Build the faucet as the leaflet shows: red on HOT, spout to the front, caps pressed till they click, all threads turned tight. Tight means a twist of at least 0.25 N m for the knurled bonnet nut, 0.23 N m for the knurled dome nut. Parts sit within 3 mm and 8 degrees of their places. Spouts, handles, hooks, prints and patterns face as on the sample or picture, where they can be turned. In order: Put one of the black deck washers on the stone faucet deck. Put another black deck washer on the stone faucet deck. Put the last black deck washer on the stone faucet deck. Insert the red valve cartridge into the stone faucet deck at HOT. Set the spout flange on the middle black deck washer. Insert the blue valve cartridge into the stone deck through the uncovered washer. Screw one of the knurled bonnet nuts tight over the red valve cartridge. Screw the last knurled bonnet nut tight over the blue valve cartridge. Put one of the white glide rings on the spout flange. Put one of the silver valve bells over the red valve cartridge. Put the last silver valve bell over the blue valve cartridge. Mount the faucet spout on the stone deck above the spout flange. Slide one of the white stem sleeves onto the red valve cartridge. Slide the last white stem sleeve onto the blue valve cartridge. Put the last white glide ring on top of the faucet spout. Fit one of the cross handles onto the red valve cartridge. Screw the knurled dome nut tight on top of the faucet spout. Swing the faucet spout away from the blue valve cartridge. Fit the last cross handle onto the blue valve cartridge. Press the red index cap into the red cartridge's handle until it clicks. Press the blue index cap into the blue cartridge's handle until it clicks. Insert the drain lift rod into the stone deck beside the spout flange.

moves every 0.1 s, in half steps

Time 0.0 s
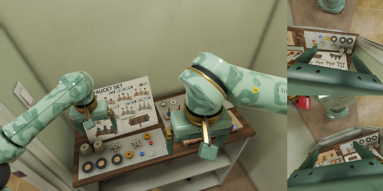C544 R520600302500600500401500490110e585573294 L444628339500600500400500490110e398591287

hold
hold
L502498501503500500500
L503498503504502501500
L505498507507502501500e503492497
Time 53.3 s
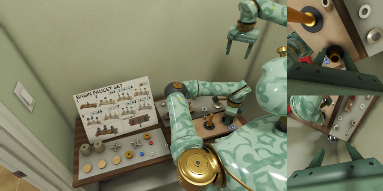C544 R597618425500600500420500561070e655586390 L589692386500600500553500585054e518624377

hold
hold
hold
L501496498
L501484498
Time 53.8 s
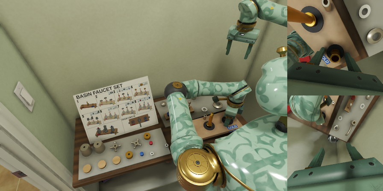C544 R597618425500600500420500561070e655586390 L589691386500600500553500585065e518624378

L500458500
L498430499
L493412502
L482406506
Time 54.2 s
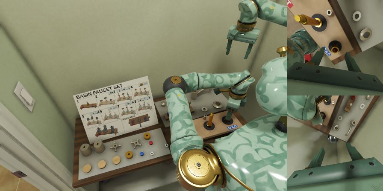C544 R597618425500600500420500561070e655585390 L588676386500600500553500585065e517616377

L467412514
L448424524
L431440530
L420460534
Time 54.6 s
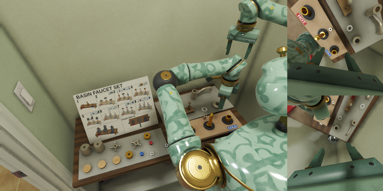C544 R597618425500600500420500561070e655586390 L576661392500600500553500585065e507606373

L412478537500500500460
L406492541500500500460
L404500541499500502460
L405502542500500503488
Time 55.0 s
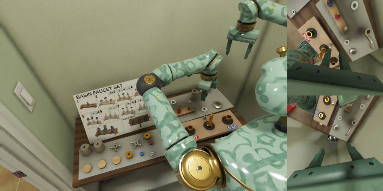C544 R597618425500600500420500561070e655586390 L555660401501600499553500585024e492604368

L409512540502500501500
L415528537
L423544534
L431556530
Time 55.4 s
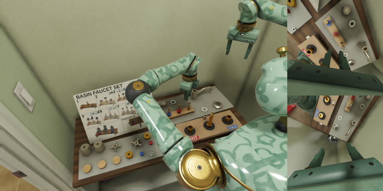C544 R597618425500600500420500561070e655586390 L537667408501600500553500584023e481607364

L446552522
L464538514
L479524509
L493514502
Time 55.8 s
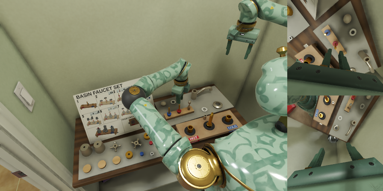C544 R597618425500600500420500561070e655586390 L530675412500600500553500585023e477613362

L500512500
L501516498
L501516498
L501510498
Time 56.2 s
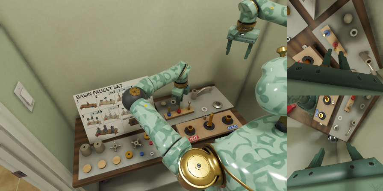C544 R597618425500600500420500561070e655586390 L530678411500600500553500585023e477614363

L500504500
L501502498
L501502498
hold
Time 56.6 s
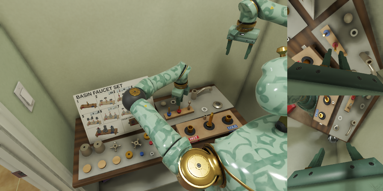C544 R597618425500600500420500561070e655586390 L531679411500600500553500585023e477615363

hold
hold
L500508497
L501518498
L501530498
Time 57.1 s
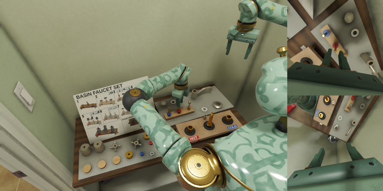C544 R597618425500600500420500561070e655586390 L531681411500600500553500585023e477616363

L500540500
L498544499
L498538499
L501526498
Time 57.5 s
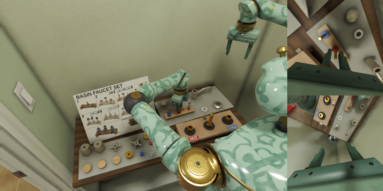C544 R597618425500600500420500561070e655586390 L530690411500600500553500585023e477621364

L501514498
L501506498
hold
hold
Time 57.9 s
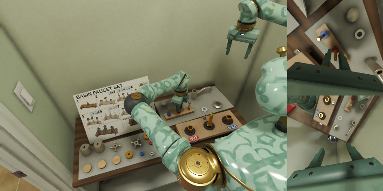C544 R597618425500600500420500561070e655585390 L531692411500600500553500585023e477623364

L500498500500500500477
hold
hold
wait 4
L500490497
